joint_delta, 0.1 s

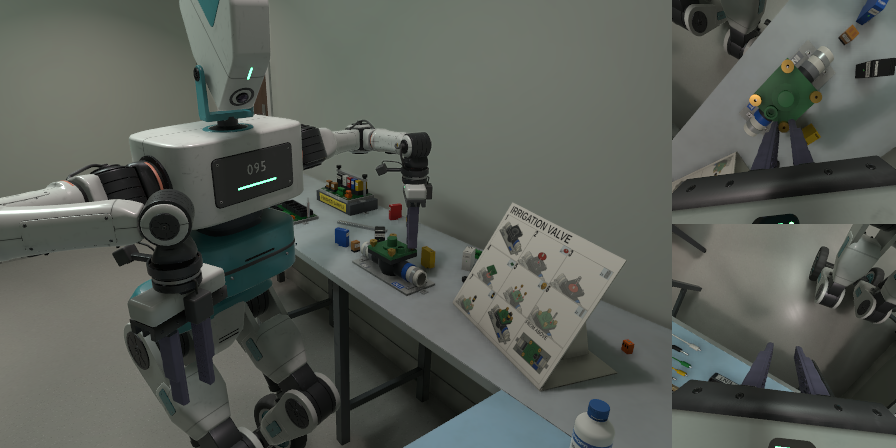R joints 117 74 -110 127 -81 91 -138, 345 -311 147, 0 0 -100, -17 99 0, 39. L joints 112 107 -108 135 -92 97 -114, 255 419 101, 0 0 -100, -61 79 0, 19. Torso joints 202. Base. Camera 881 -604 616, -61 70 -36, 76 65 -2

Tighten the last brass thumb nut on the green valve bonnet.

R500500500500501500500500 L491499508500501498412515
